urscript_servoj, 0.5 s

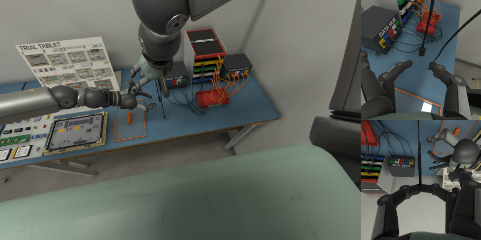R joints 132 15 -106 125 -68 -3 99, 492 6 329, 54 12 -83, -22 98 0, 0, tips 0 -9 130, 23 78 145, 0 6 132, -23 77 145. L joints 90 56 -116 116 -14 6 162, 520 58 156, 24 -78 -57, -96 -29 0, 34, tips 0 27 145, 23 -102 129, 0 -25 147, -23 -102 129. Torso joints 791. Base. Camera 119 -11 659, 47 -9 -88, -19 -98 0
servoj([2.3019, 0.2573, -1.8429, 2.1879, -1.1844, -0.0505, 1.7219]) # right
rq_move(255) # right
set_thumb([0.000, -0.009, 0.130]) # right
set_index([0.023, 0.078, 0.145]) # right
set_middle([0.000, 0.006, 0.132]) # right
set_ring([-0.023, 0.077, 0.145]) # right
servoj([1.5788, 0.9775, -2.0244, 2.0208, -0.2450, 0.1084, 2.8275]) # left
rq_move(186) # left
set_thumb([0.000, 0.027, 0.145]) # left
set_index([0.023, -0.102, 0.129]) # left
set_middle([0.000, -0.025, 0.147]) # left
set_ring([-0.023, -0.102, 0.129]) # left
set_torso([0.791])
set_base([0.000, 0.000, 0.0000])

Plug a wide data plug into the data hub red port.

servoj([2.2991, 0.2542, -1.8447, 2.1902, -1.1837, -0.0558, 1.7262]) # right
set_thumb([0.000, -0.002, 0.126]) # right
set_index([0.023, 0.077, 0.145]) # right
set_middle([0.000, -0.004, 0.125]) # right
set_ring([-0.023, 0.078, 0.145]) # right
servoj([1.5665, 0.8722, -2.0132, 1.9775, -0.2236, 0.0701, 2.8729]) # left
set_ring([-0.023, -0.102, 0.130]) # left
set_torso([0.793])
